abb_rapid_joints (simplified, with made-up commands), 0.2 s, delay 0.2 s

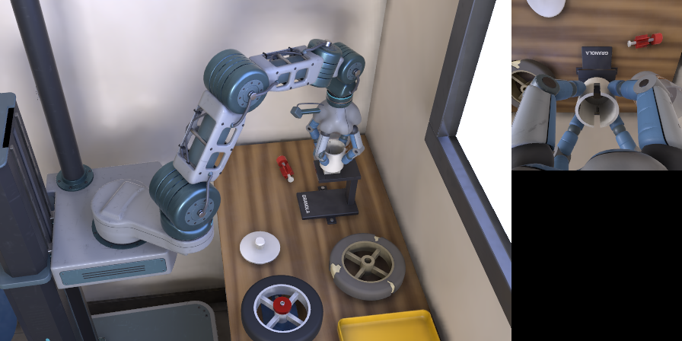R joints 34 -60 23 90 0 67 -16, 567 93 995, 0 0 -100, 73 68 0, 51, tips 0 -35 156, 36 0 157, 0 35 157, -35 0 157. Torso joints 593. Base. Camera 190 -999 2074, 12 70 -71, 99 -17 0
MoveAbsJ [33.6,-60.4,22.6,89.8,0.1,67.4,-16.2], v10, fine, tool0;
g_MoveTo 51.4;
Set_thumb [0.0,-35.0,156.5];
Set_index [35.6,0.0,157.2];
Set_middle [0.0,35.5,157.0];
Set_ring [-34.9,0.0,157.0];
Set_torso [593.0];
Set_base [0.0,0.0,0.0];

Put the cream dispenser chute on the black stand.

MoveAbsJ [33.9,-60.6,23.5,90.8,0.1,65.6,-16.1], v40, fine, tool0;
g_MoveTo 36.6;
Set_thumb [0.0,-15.8,148.9];
Set_index [5.3,0.0,143.5];
Set_middle [0.0,5.2,143.4];
Set_ring [-5.7,0.0,143.4];
Set_base [0.1,0.0,0.0];
